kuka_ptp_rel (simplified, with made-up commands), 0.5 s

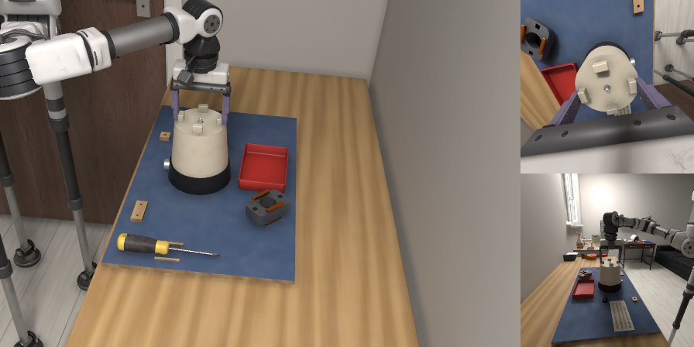R joints 59 103 -79 118 -73 94 -48, 654 16 179, 0 0 -100, -94 -33 0, 95. Torso joints 601. Base. Camera 1122 -900 827, -26 75 -61, 92 38 8

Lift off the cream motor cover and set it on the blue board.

PTP_REL {A1 -0.03, A2 1.46, A3 2.38, A4 -1.34, A5 2.31, A6 1.71, A7 -0.47}
GRIP(85.2)
